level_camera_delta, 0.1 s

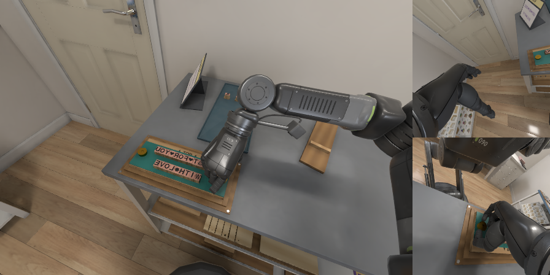R 60 379 191, 0 100 0, -57 0 -82, 15, tips 19 27 106, 17 68 108, 7 45 70, -10 42 62, -22 41 56. L -381 130 114, 0 100 0, 20 0 -98, 96, tips 15 12 123, 21 -106 124, 4 -106 125, -13 -107 122, -28 -104 102. Base. Head -12 35. Camera 406, 4 75 66, 100 -5 0

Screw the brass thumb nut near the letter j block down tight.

R500500500500500500499t488501500i511498499m500500500r500500500l501500499 L500500500 B500500500 E501499
